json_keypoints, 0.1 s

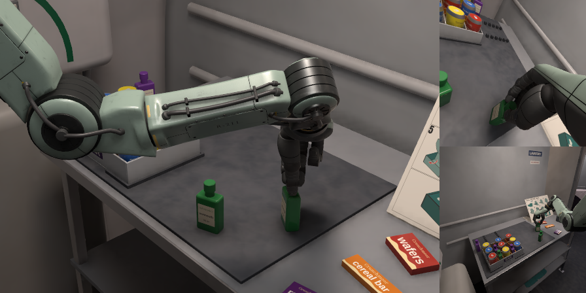R 440 -453 965, 0 -1 -100, 96 27 -1, 12, tips 19 41 148, 31 73 150, 8 71 150, -13 48 76. Camera -464 -716 1556, 80 36 -49, 40 -91 -1
{"arm": {"points": [440.7, -452.5, 1085.2, 424.9, -457.5, 965.3, 455.8, -449.0, 965.1], "thumb": [19.2, 40.6, 148.3], "index": [30.7, 72.6, 150.1], "middle": [7.7, 70.8, 149.7], "ring": [-13.2, 48.3, 76.2]}}

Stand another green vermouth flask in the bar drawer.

{"arm": {"points": [441.3, -451.7, 1093.5, 431.1, -455.2, 973.6, 450.7, -449.8, 973.4], "thumb": [20.5, 48.5, 146.3], "index": [29.8, 67.6, 148.7], "middle": [7.8, 66.9, 147.8], "ring": [-13.2, 48.3, 73.4]}}
